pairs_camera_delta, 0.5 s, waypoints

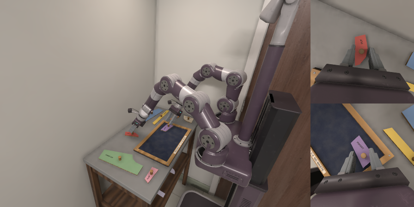R 107 138 1157, -50 86 10, -51 -38 77, 40. L -160 180 1070, -52 68 52, 31 -41 86, 40. Base. Camera 691, 3 -90 -44

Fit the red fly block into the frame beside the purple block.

R: position x=-1 y=+8 z=+4 rotation rx=+0.1 ry=+0.0 rz=+0.0 | L: position x=+0 y=+0 z=+0 | base forward=+0 left=+0 turn_left=+0.0
